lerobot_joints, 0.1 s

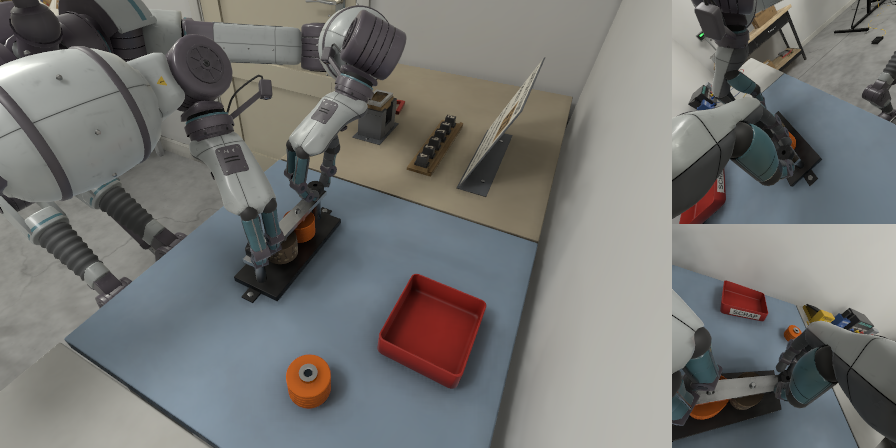R joints 138 37 -91 119 67 -105 110, 704 -82 946, -1 0 -100, 83 -55 -1, 21, tips 22 40 152, 33 77 154, 9 86 155. L joints 117 42 -66 98 113 -84 -47, 705 90 944, -1 1 -100, 24 97 1, 22, tips 22 -37 152, 34 -80 154, 8 -78 154. Torso joints 273. Base. Camera 1019 -399 1373, -36 65 -67, 87 49 0
{"right_j1.pos": 137.8, "right_j2.pos": 36.8, "right_j3.pos": -91.1, "right_j4.pos": 118.6, "right_j5.pos": 66.5, "right_j6.pos": -105.4, "right_j7.pos": 110.4, "right_grip.pos": 18, "right_thumb_x.pos": 22.3, "right_thumb_y.pos": 39.7, "right_thumb_z.pos": 152.4, "right_index_x.pos": 33.4, "right_index_y.pos": 77.0, "right_index_z.pos": 153.8, "right_middle_x.pos": 8.6, "right_middle_y.pos": 85.5, "right_middle_z.pos": 154.5, "left_j1.pos": 116.8, "left_j2.pos": 42.4, "left_j3.pos": -65.7, "left_j4.pos": 97.9, "left_j5.pos": 112.8, "left_j6.pos": -84.3, "left_j7.pos": -47.3, "left_grip.pos": 18, "left_thumb_x.pos": 21.9, "left_thumb_y.pos": -36.8, "left_thumb_z.pos": 152.5, "left_index_x.pos": 33.8, "left_index_y.pos": -80.1, "left_index_z.pos": 154.1, "left_middle_x.pos": 8.4, "left_middle_y.pos": -78.0, "left_middle_z.pos": 153.8, "t1.pos": 272.7, "forward.pos": 0.0, "left.pos": 0.0, "turn_left.pos": 0.0}

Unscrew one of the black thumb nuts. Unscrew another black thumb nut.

{"right_j1.pos": 137.6, "right_j2.pos": 42.9, "right_j3.pos": -90.3, "right_j4.pos": 122.0, "right_j5.pos": 64.1, "right_j6.pos": -91.3, "right_j7.pos": 88.6, "right_grip.pos": 0, "right_thumb_x.pos": 26.3, "right_thumb_y.pos": 76.5, "right_thumb_z.pos": 136.4, "right_index_x.pos": 30.9, "right_index_y.pos": 59.2, "right_index_z.pos": 147.7, "right_middle_x.pos": 7.7, "right_middle_y.pos": 64.9, "right_middle_z.pos": 146.5, "left_j1.pos": 117.5, "left_j2.pos": 47.1, "left_j3.pos": -66.9, "left_j4.pos": 105.7, "left_j5.pos": 102.9, "left_j6.pos": -73.9, "left_j7.pos": -23.4, "left_grip.pos": 5, "left_thumb_x.pos": 24.8, "left_thumb_y.pos": -70.8, "left_thumb_z.pos": 140.0, "left_index_x.pos": 31.4, "left_index_y.pos": -63.4, "left_index_z.pos": 148.7, "left_middle_x.pos": 7.7, "left_middle_y.pos": -63.0, "left_middle_z.pos": 146.9, "t1.pos": 271.3, "forward.pos": 0.2, "left.pos": 0.1, "turn_left.pos": 0.0}
